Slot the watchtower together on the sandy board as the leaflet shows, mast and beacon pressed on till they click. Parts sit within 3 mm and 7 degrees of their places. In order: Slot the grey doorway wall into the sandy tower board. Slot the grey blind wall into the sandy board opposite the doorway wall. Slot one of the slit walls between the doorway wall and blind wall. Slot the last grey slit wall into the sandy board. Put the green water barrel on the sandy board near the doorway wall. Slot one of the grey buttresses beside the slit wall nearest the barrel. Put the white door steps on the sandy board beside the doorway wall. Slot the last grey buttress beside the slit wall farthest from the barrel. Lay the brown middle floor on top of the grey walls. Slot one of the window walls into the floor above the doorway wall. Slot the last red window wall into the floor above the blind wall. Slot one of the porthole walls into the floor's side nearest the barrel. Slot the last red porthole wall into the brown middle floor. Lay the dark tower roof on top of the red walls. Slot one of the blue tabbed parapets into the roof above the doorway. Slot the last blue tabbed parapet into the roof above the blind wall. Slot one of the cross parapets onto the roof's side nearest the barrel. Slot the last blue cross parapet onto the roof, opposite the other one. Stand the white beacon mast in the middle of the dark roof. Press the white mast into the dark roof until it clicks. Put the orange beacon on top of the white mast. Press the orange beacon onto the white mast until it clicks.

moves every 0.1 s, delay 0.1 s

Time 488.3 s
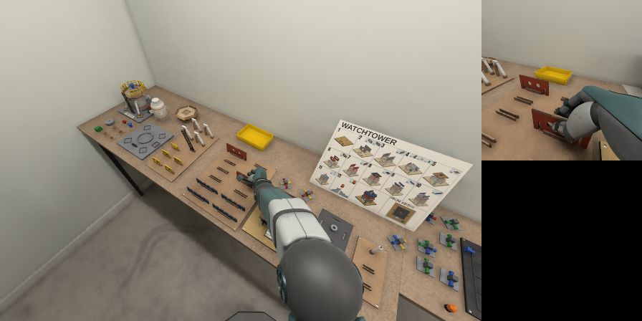C550 R506670368451581533556500583000t516541623i524553625m507553625e523570260 E591550

R499481499
R500473499
R503470500
R511473500500501500500
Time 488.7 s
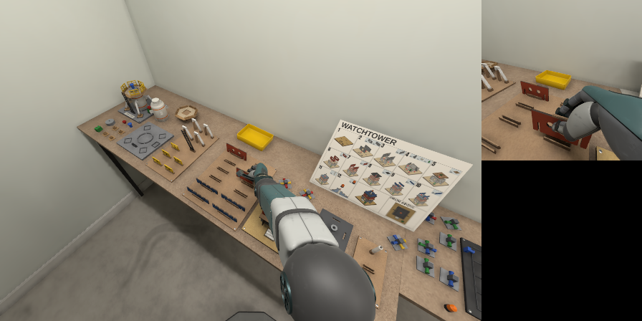C550 R507662368451581533556500583000t516541623i524553625m507553625e523566258 E591550

R519477500500503500500
R528475500500504500500
R534471501501505500500
R539469501501506500500
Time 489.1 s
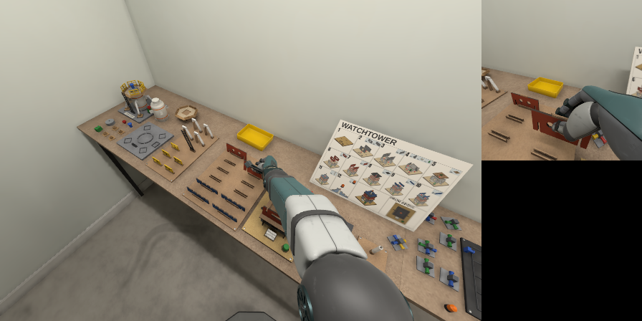C550 R518649368454581536561499579000t516541623i524553625m507553625e527559252 E591550

R540468501501506500500
R539469500501506499500
R537471500500505499500
R529478500500504500500
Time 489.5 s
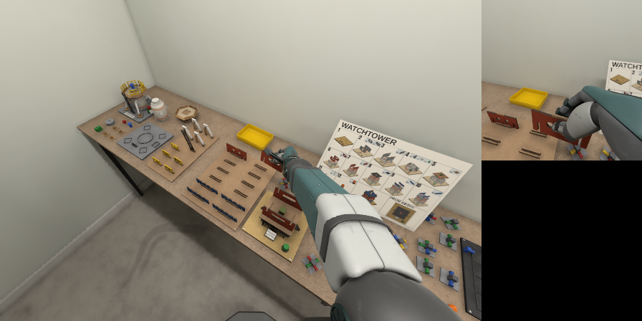C550 R533637369457581541567498574000t516541623i524553625m507553625e532555248 E591550

R519485501500503500500
R510492500
R504497500
hold
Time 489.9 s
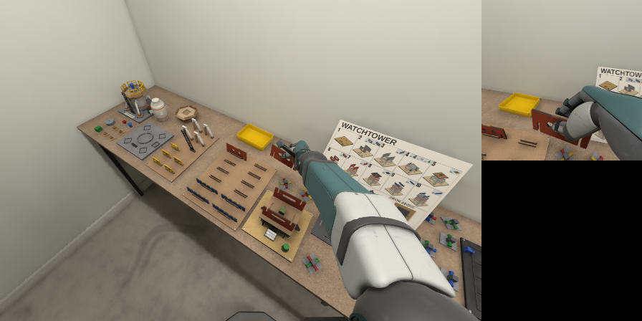C550 R540631369459581542570498572000t516541623i524553625m507553625e534553245 E591550

hold
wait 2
B499500499
B495500496
B490500491
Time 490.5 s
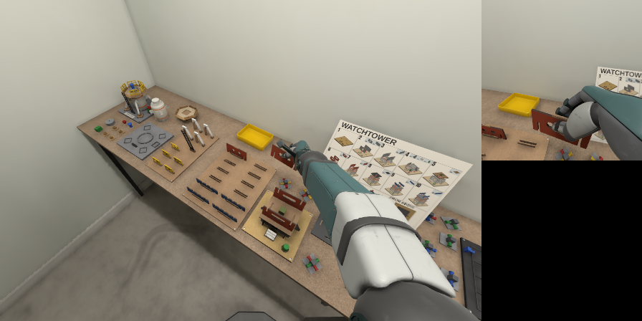C550 R540632369459581542570498572000t516541623i524553625m507553625e534553245 E591550

B484500484
B479500479
B474501474
R500500499 B469501469
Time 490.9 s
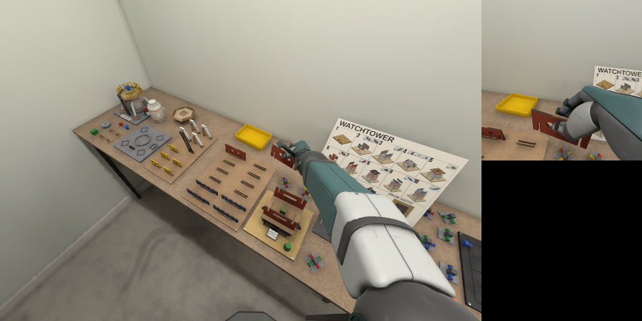C550 R540632369459581542570498572000t516541623i524553625m507553625e534553245 E591550

R501500499 B464501465
B460502462
B455502457
R501499500 B451502455
